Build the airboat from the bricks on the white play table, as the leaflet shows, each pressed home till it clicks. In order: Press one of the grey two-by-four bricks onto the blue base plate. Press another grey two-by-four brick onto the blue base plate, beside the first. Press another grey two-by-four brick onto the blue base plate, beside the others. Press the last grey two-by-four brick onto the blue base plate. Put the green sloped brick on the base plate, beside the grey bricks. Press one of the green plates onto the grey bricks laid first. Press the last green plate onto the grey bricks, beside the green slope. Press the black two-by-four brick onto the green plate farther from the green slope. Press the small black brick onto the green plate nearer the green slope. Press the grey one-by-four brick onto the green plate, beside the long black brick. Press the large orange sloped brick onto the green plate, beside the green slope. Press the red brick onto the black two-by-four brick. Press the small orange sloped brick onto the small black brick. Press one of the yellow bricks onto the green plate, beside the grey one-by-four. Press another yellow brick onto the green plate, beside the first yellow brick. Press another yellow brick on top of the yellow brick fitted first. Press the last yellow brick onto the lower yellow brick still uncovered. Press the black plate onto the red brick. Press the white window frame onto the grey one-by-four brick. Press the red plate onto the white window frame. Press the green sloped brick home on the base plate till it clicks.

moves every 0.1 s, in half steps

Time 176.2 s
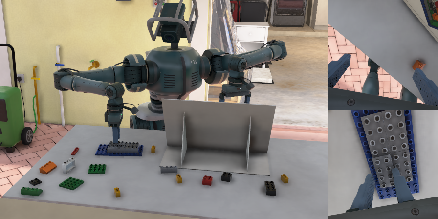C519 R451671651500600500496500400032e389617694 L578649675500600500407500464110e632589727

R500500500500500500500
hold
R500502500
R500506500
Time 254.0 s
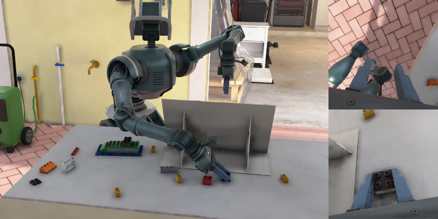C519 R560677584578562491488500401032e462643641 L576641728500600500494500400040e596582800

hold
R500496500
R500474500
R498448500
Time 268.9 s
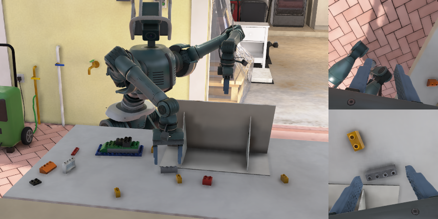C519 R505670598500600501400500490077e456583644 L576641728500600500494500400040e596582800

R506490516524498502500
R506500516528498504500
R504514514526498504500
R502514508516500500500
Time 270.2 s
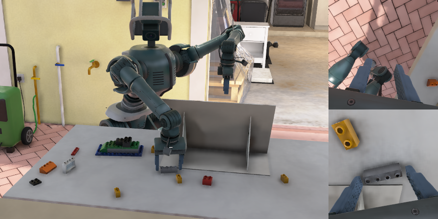C519 R506678601498598521401500489077e461593640 L576641728500600500494500400040e596582800

hold
hold
R500500500500500500460
R500500500500500500460
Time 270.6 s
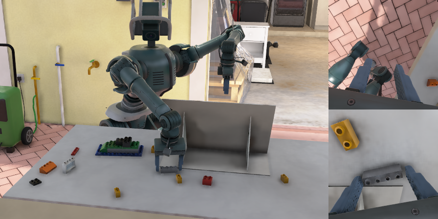C519 R506678601498598521401500489071e461593640 L576641728500600500494500400040e596582800

R500500500500500500460
R500500500500500500460
R500500500500500500490
R500500500500500500490
R500490500500506500490
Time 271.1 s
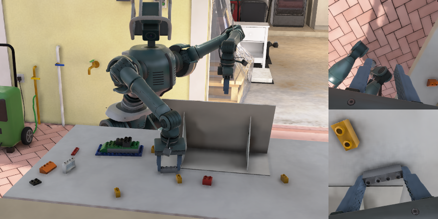C519 R506678601498598521401500489063e461593640 L576641728500600500494500400040e596582800

R500470502500518500500
R498456506500530500500
R494450510500534500500
R490452516500536500500
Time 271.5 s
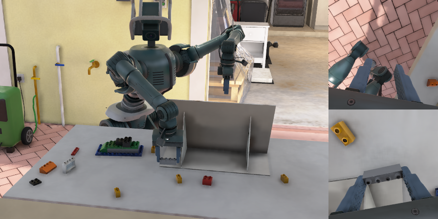C519 R506670602502598520400500508063e457587642 L576641728500600500494500400040e596582800

R484456520502536500500
R480462526502538500500
R476470532500536500500
R472476536500536500500
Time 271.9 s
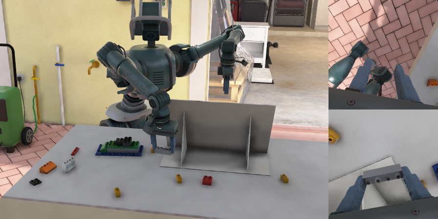C519 R501662608508598519406500535063e448579646 L576641728500600500494500400040e596582800

R470482538502536500500
R468490538502536500500e448476523
R468494540500536500500e450478525
R468496540500536500500
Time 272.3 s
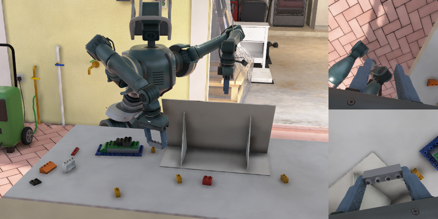C519 R494659617513598516422501562063e437573651 L576641728500600500494500400040e596582800

R468498540502536502500
R468500540502536502500
R468500540500536500500e464476534
R466500540500536500500e456484532
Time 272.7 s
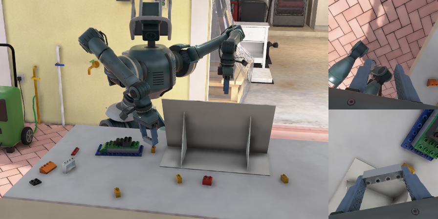C519 R487659626517598512441501581063e429567658 L576641728500600500494500400040e596582800

R466500538500536500500e460484532
R468500538502536500500e466482536
R468500538502536500500e468484538
R466502540500536502500e466488538
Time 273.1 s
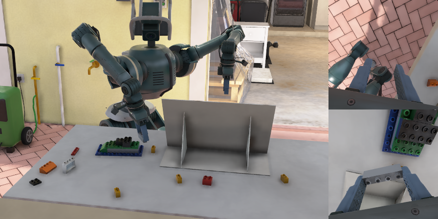C519 R479659634520598507466500594063e420563666 L576641728500600500494500400040e596582800

R466502538500534502500e466488538
R466504538500536500500e470488538
R466506538500536500500e472488540
R470510534500534500500e478492532
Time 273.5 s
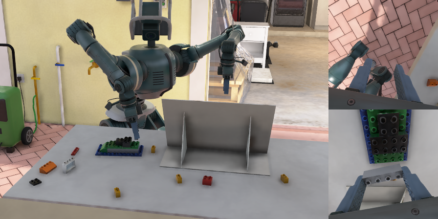C519 R473660641521598502489501599063e413561675 L576641728500600500494500400040e596581800

R476516526502528502500e486498520
R486514518502520502500e492500510
R494508508
R498502502
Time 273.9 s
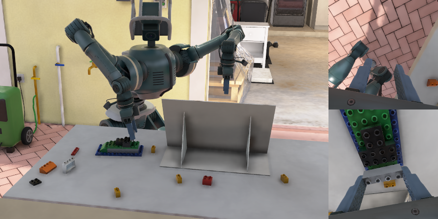C519 R470663646520598499504500600063e411560678 L576641728500600500494500400040e596582800

hold
hold
R502510500
R502518500
R500522500498500502500
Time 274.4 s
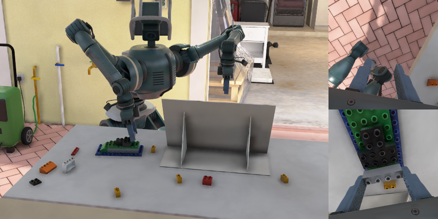C519 R470665645520598500504500600063e412561676 L576641728500600500494500400040e596582800

R498520500
R498516500
R498516500
R498514500
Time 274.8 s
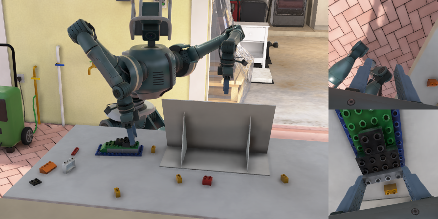C519 R470669645520598499504501600063e415561674 L576641728500600500494500400040e596582800

R500512500
R500512498
R500514500
R500520500
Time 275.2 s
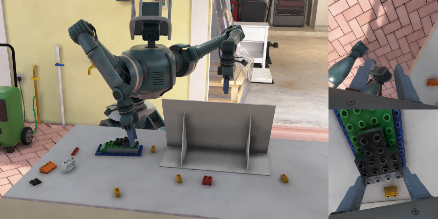C519 R469670645520598498504501600063e416561672 L576641728500600500494500400040e596582800

R500518500
R500510500
R500500500
R500498500
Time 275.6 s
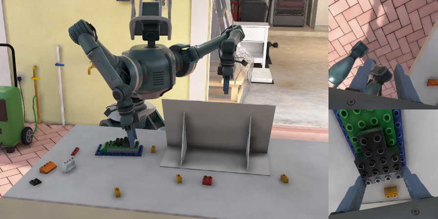C519 R469670645520598498504501600063e416561672 L576641728500600500494500400040e596582800

hold
hold
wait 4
R500498498
hold
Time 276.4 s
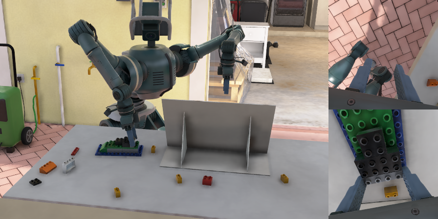C519 R470670645520598499504501600063e416561672 L576641728500600500494500400040e596582800

R500498500
hold
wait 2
R500500500
R500502500500500500510
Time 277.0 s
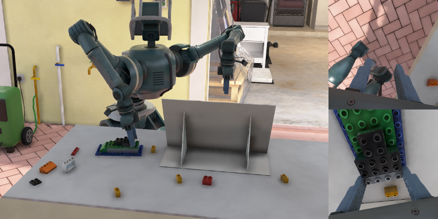C519 R470670645520598499504501600064e416561672 L576641728500600500494500400040e596582800

R500502500500500500509
hold
hold
R498496500
R496476498
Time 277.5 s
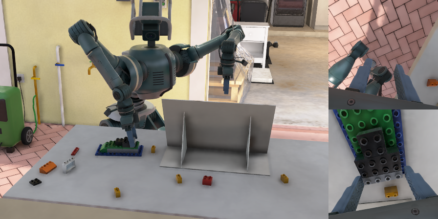C519 R469670645520598499504501600072e416561673 L576641728500600500494500400040e596582800

R488456494502502502500
R458456476502506504500e456506538
R426470461502510506500e438524537
R410486453502512506500e444528529
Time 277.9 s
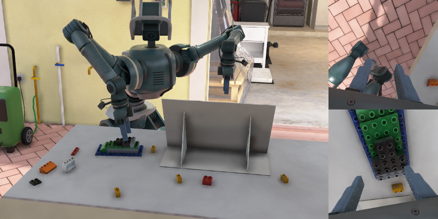C519 R461662641517598499508500600072e407562680 L576641728500600500494500400040e596582800

R403494449502512506500
R401500449502510508500
R401502449502510508500
R401502447502512508500
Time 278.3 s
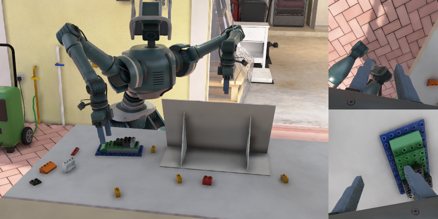C519 R440661630513599499516499599072e400566684 L576641728500600500494500400040e596582800

R401502447502512508500
R401502447502512508500e488520490
R401500449500512508500e488522486
R399500449500512508500e492524482
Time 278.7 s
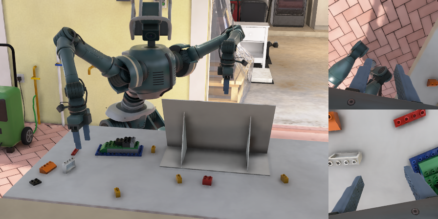C519 R420661618509600500525498597072e398570682 L576641728500600500494500400040e596582800

R401502449500512508500e494526476
R405508449502512508500e496532470
R407512449500510508500e496536466
R418522457500510508500
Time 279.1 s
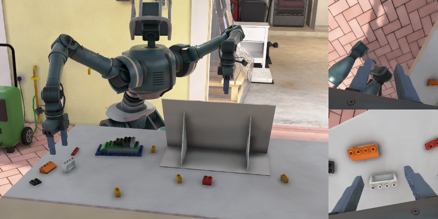C519 R399662607504600500533499595072e396577676 L576641728500600500494500400040e596582800

R436530467500508506500
R460536478500506506500
R480534488500506504500
R494520496
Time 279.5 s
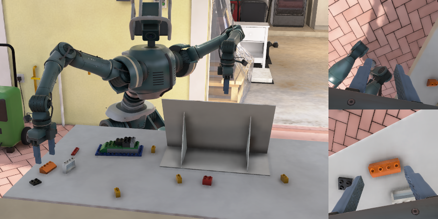C519 R389669602501600501538499593072e396584670 L576641728500600500494500400040e596582800

hold
R500500500
hold
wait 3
R500502502
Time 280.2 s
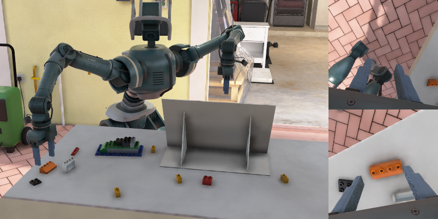C519 R389670602500600500538499592072e396584669 L576641728500600500494500400040e596582800

hold
hold
hold
R504512504
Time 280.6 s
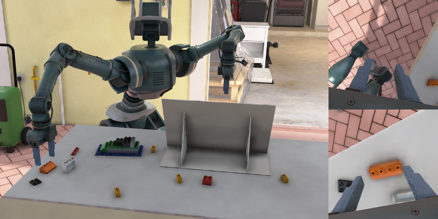C519 R389670602500600500538500592072e396584670 L576641728500600500494500400040e596582800

R508524506500498500500
R508522506
R502510502
R500508500
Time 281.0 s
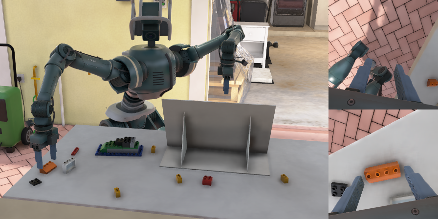C519 R390674603500600501537499593072e396585669 L576641728500600500494500400040e596582800

R500512500
R500510500
hold
hold
R500500500500500500460
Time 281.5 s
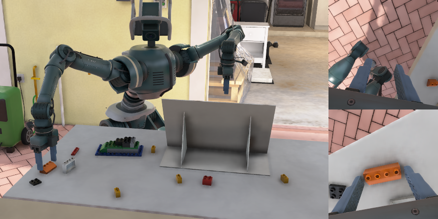C519 R390676603500600500537499593072e396586669 L576641728500600500494500400040e596582800

R500500500500500500460
R500500500500500500460
R500500500500500500460
R500498500500498500490
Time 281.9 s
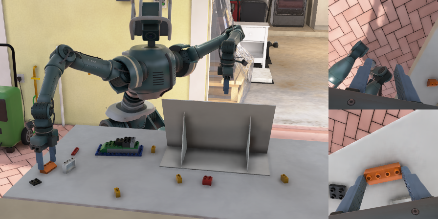C519 R390676603500600500537499593063e396586669 L576641728500600500494500400040e596582800

R500486500500486500490
R502476502500474500490
R502468502500466500490
R504468502500464500490
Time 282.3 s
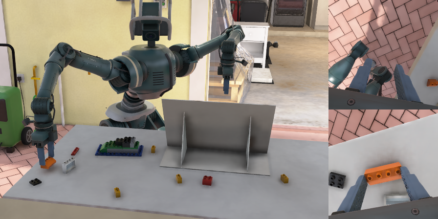C519 R390670604500600500518500598060e396584671 L576641728500600500494500400040e596582800

R508470504500464500500
R508470506500464500500
R510472508500462500500e490494518
R514474510500462500500
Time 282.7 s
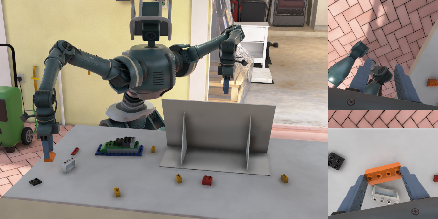C519 R392665605500600500494500600060e394582674 L576641728500600500494500400040e596582800

R516476510500462500500
R518478512500464500500
R518480514500462500500
R520482516500462498500
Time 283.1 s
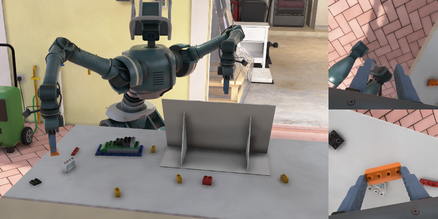C519 R396660607499600500466500594060e393580678 L576641728500600500494500400040e596582800

R524486518502462498500
R524488518502464500500
R524490518500462500500
R524492518500462500500
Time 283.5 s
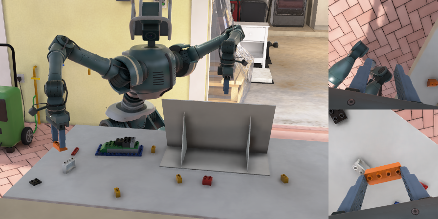C519 R401657612500600500438500579060e392578681 L576641728500600500494500400040e596582800

R524494518500464500500
R524496518500464500500
R526498518500462498500
R526498518500462498500e490506512
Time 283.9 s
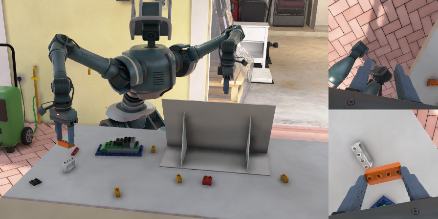C519 R407656616500600500419500559060e391577684 L576641728500600500494500400040e596582800

R526500518500462500500e490506512
R526500518500462500500e492504510
R526500520502462500500e494502508
R524500520502464500500e496502508
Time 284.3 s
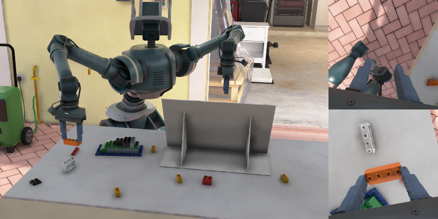C519 R412656620500600500406500533060e389578686 L576641728500600500494500400040e596581800

R524500520500464500500e494504510
R526500518500462500500
R526498518500462498500
R526500518500462498500
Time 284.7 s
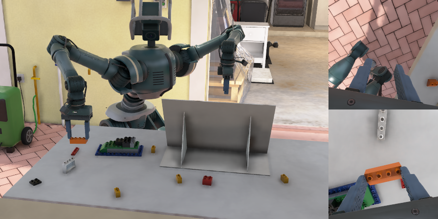C519 R418656624500600500400500506060e388579688 L576641728500600500494500400040e596581800

R524500518500464500500
R526500520500464500500
R526500520500462500500
R526500520500462500500
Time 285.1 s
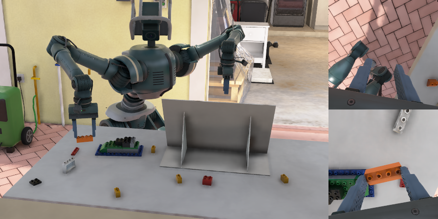C519 R423656628500600499402500478060e387579690 L576641728500600500494500400040e596581800

R526500518502462500500
R526500518502462500500
R524500520500464500500
R524500520500464498500
